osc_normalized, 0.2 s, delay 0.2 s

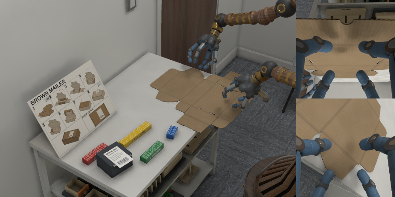R 725 85 62, -10 74 -67, 98 19 7, 80, tips 0 -50 179, 49 0 179, 0 49 179, -49 0 179. L 389 183 55, 56 12 -82, -72 57 -40, 75, tips 0 47 179, 47 0 179, 0 -47 179, -47 0 179. Base. Camera -700 1735 1445, 60 -53 -60, -67 -74 -1

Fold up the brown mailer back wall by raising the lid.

[-0.001, -0.003, 0.002, 0.000, 0.000, 0.000, 0.18, 0.000, 0.000, 0.000, 0.000, 0.000, 0.000, 0.000, 0.000, 0.000, 0.000, 0.000, 0.000, 0.003, 0.005, -0.005, 0.000, 0.000, 0.000, 0.23, 0.000, 0.000, 0.000, 0.000, 0.000, 0.000, 0.000, 0.000, 0.000, 0.000, 0.000, 0.000, 0.000, 0.000, 0.000]
